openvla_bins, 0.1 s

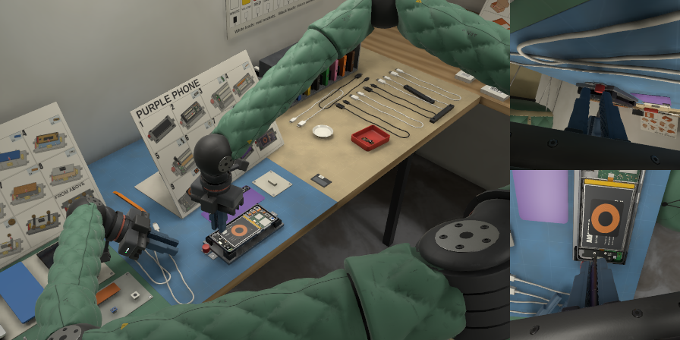R -85 129 1287, 0 77 63, 89 29 -36, 9. L -193 180 1289, 85 37 38, -6 -64 77, 14. Base. Camera 994, 0 -77 -64

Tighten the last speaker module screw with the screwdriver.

128 128 128 127 99 103 1 128 128 128 128 128 128 33 128 128 128
